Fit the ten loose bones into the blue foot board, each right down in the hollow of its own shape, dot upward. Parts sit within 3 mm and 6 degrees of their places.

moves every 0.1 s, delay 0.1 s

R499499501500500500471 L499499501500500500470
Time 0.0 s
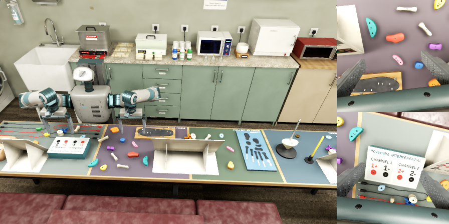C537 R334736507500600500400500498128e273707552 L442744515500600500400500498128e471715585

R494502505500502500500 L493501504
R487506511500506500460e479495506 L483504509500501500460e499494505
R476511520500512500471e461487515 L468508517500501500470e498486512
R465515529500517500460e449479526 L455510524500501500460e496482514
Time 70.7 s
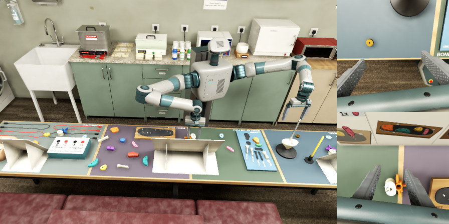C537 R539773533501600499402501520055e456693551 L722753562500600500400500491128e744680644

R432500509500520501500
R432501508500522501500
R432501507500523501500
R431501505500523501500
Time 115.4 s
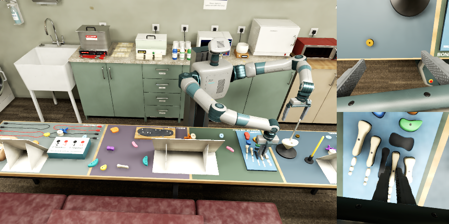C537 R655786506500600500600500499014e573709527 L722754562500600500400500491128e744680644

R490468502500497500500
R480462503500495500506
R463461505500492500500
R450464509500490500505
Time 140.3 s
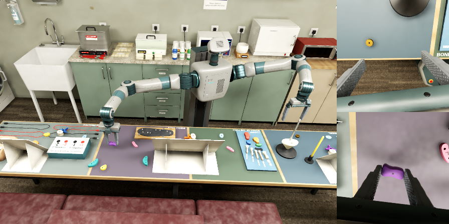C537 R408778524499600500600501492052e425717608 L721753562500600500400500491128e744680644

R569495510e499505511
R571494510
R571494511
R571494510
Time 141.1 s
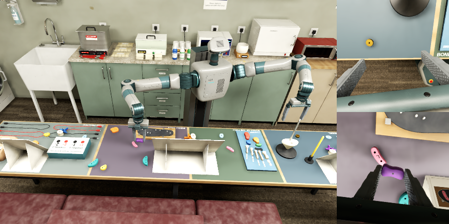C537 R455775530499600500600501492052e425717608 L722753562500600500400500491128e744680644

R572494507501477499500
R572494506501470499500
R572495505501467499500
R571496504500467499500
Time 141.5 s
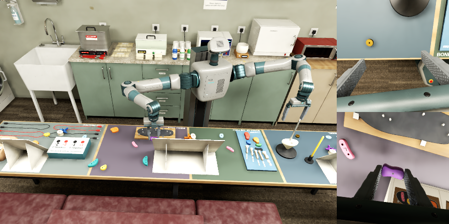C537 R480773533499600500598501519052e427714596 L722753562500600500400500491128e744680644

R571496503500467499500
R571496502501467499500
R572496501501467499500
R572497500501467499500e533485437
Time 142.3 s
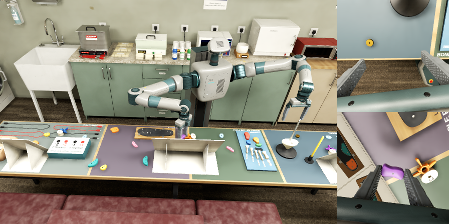C537 R526772533499600500560501580052e446706561 L722753562500600500400500491128e744680644

R571499496500467499500
R570499496500468499500
R570500495500468499500
R569501495500468499500
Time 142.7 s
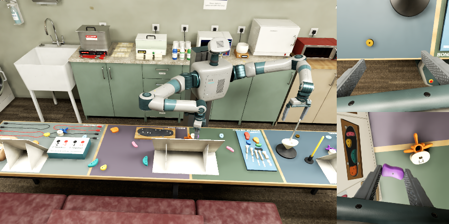C537 R553772532499600500519500598052e472701537 L722753562500600500400500491128e744680644

R569501494500467499500e569496463
R570501494500467499500e568495468
R570501494499467499500
R570502493499468499500
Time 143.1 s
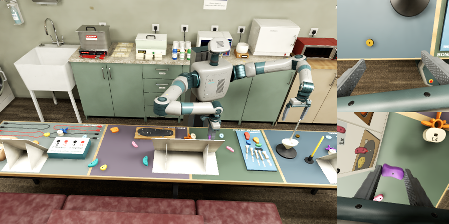C537 R578772530499600501479499598052e497700525 L722753562500600500400500491128e744680644

R569502493499468499500
R569503492500467499500
R568503492500467499500
R568504492500467499500
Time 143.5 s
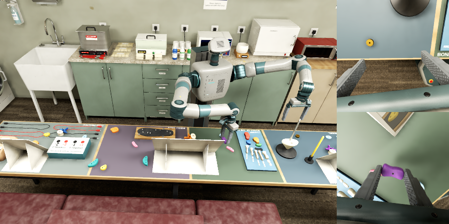C537 R599773528499600500448499585052e515701520 L722754562500600500400500491128e744680644

R569504492499468499500
R569505492499468499500e568504502
R569505493499468499500e569504506
R568506493499467499500
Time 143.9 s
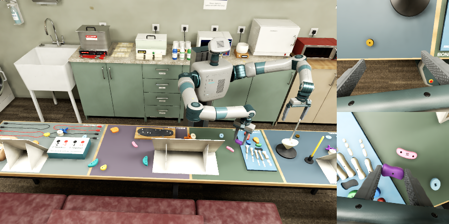C537 R623775525499600501419499558052e539703519 L722754562500600500400500491128e744680644

R567506493499468499500
R560506494499471498500
R551506496499475498500
R536505497499482499500
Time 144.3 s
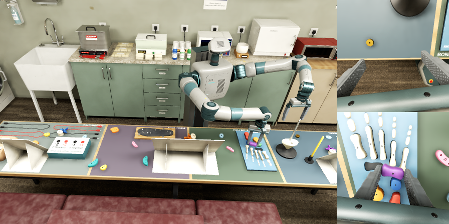C537 R649778523499600501402499520052e567706525 L722754562500600500400500491128e744680644

R523503498499488499500
R511500498
hold
hold
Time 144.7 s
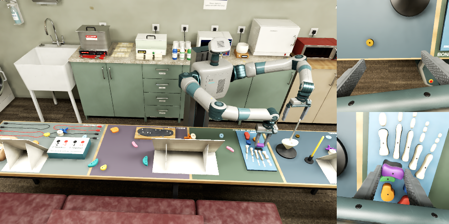C537 R658779523499600500400499506052e573707527 L722754562500600500400500491128e744680644

hold
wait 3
R497500500
hold
hold
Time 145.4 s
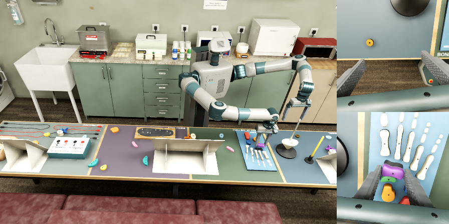C537 R658779523500600500400500506052e573707527 L722753562500600500400500491128e744680644

R498499501
hold
hold
R499505501
R499512502500499500500
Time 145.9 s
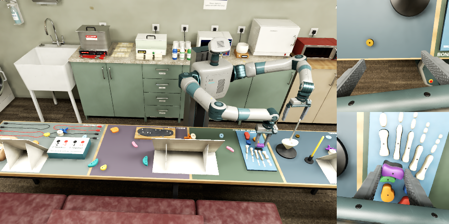C537 R657780523500600500400500506052e572707527 L722753562500600500400500491128e744680644

R498517502
R498517502
R499514501
R499511501
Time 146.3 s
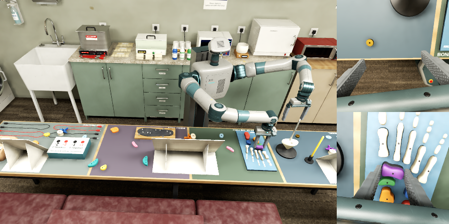C537 R657786523500600500400500505052e572711527 L722754562500600500400500491128e744680644

R499507501
R499504501
R499502501
hold
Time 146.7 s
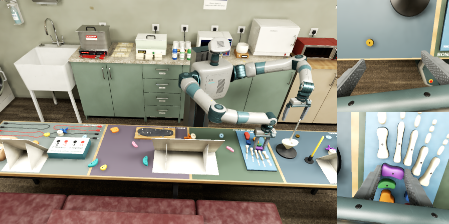C537 R657788523500600500400500505052e573712527 L722753562500600500400500491128e744680644

hold
hold
R498499501500500500514
R498499501500500500505
R499498501
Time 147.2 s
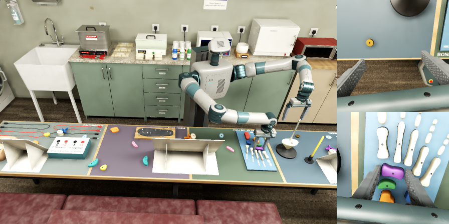C537 R657788523500600500400500505063e572712527 L722753562500600500400500491128e744680644

R499494500
R499489500
R499482500
R497476502500500500523
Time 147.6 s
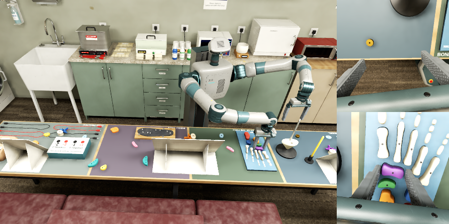C537 R657786523500600500400500505057e572711527 L722754562500600500400500491128e744680644

R487471504
R474468508500500500534
R457469512
R445471516500500500523
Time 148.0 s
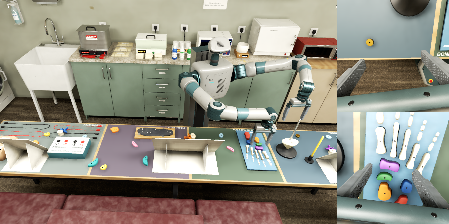C537 R652777524500600500400500505104e565704525 L722754562500600500400500491128e744680644

R438473519
R436474520
R436474520
R436474520
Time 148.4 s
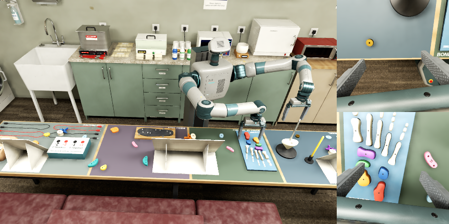C537 R632768530500600499400500505128e544699520 L722753562500600500400500491128e744680644

R436473519e442485499
R437474519e443484502
R443475517e449486504
R452479515e457489505
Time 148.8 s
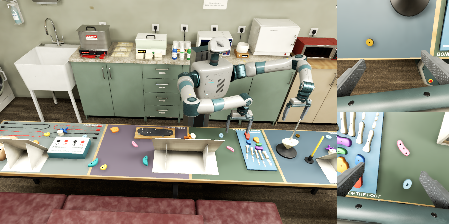C537 R613760535501600499400501505128e529694520 L722753562500600500400500491128e744680644

R465484511e469491505
R476489508
R487493504
hold
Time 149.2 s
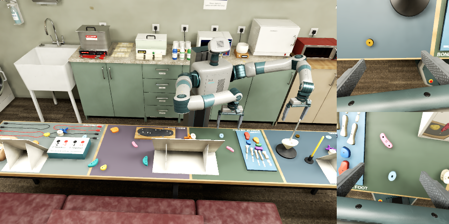C537 R599754539500600499400500505128e516690522 L722754562500600500400500491128e744680644

hold
hold
R499500501
hold
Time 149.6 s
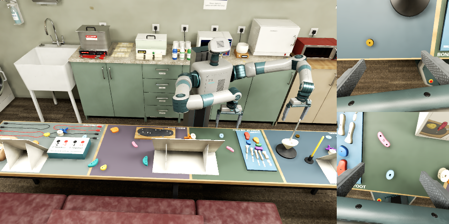C537 R598753540500600500400500505128e515690522 L722754562500600500400500491128e744680644

hold
hold
R499500501
hold
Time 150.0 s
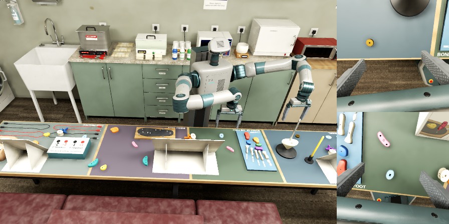C537 R598753540499600500400499505128e516690522 L722753562500600500400500491128e744680644

hold
hold
hold
hold
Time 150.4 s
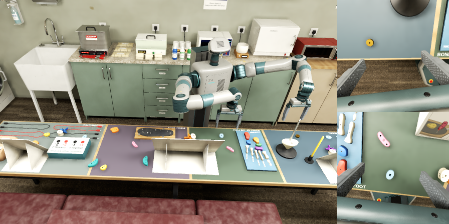C537 R598753540499600500400499505128e516690522 L722753562500600500400500491128e744680644

done
